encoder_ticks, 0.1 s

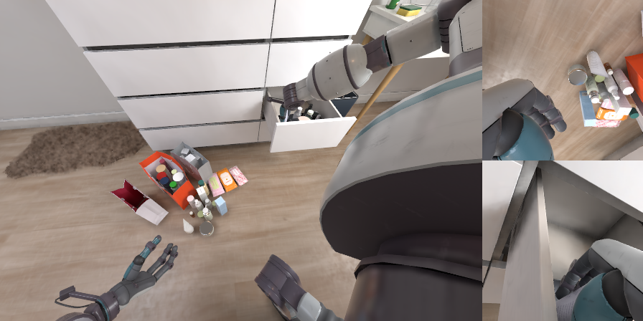R joints 46 97 -44 102 40 -53 115, 544 -770 407, -1 1 -100, 30 -95 -1, 41, tips 22 25 153, 30 86 154, 6 88 154. L joints 64 59 -61 121 -97 37 -34, 543 47 402, 23 -97 -6, 25 0 97, 66, tips 21 -15 153, 30 -101 155, 5 -102 155. Torso joints 112. Camera 284 -57 1024, 36 -45 -82, -78 -62 0
2571,3149,1542,3212,2499,1448,3358,41,22,25,153,30,86,154,6,88,154,2777,2718,1358,3426,949,2472,1658,66,21,-15,153,30,-101,155,5,-102,155,112

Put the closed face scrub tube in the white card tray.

2571,3153,1542,3214,2503,1449,3358,44,22,23,153,30,88,154,6,90,154,2777,2718,1358,3426,949,2472,1658,66,21,-15,153,30,-102,154,5,-102,155,112
